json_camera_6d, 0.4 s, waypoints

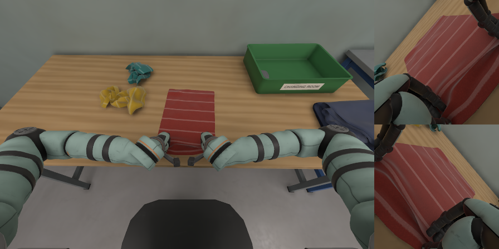R 68 92 564, 0 55 83, -6 -83 55, 8, tips 12 27 105, 18 48 106, 4 48 105. L -82 92 564, 0 55 83, -11 83 -55, 9, tips 12 -27 105, 18 -50 106, 3 -46 106. Base. Head 0 48. Camera 535, 0 -55 -83
{"right": {"position": [0.068, 0.092, 0.564], "rotation": [-0.998, 0.052, -0.039, -0.065, -0.832, 0.551], "gripper": 0.008, "thumb": [0.012, 0.027, 0.105], "index": [0.018, 0.048, 0.106], "middle": [0.004, 0.048, 0.105]}, "left": {"position": [-0.082, 0.092, 0.564], "rotation": [0.994, 0.089, -0.060, -0.107, 0.829, -0.549], "gripper": 0.009, "thumb": [0.012, -0.027, 0.105], "index": [0.018, -0.050, 0.106], "middle": [0.003, -0.046, 0.106]}, "base": [0.000, 0.000, 0.000], "head": [-0.001, 0.839]}

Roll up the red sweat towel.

{"right": {"position": [0.068, 0.093, 0.567], "rotation": [-0.998, 0.053, -0.038, -0.065, -0.832, 0.551], "gripper": 0.000, "thumb": [0.013, 0.032, 0.105], "index": [0.018, 0.039, 0.105], "middle": [0.003, 0.040, 0.105]}, "left": {"position": [-0.082, 0.092, 0.567], "rotation": [0.994, 0.089, -0.059, -0.107, 0.830, -0.548], "gripper": 0.000, "thumb": [0.012, -0.035, 0.105], "index": [0.018, -0.040, 0.105], "middle": [0.003, -0.039, 0.105]}, "base": [0.000, 0.000, 0.000], "head": [-0.002, 0.839]}
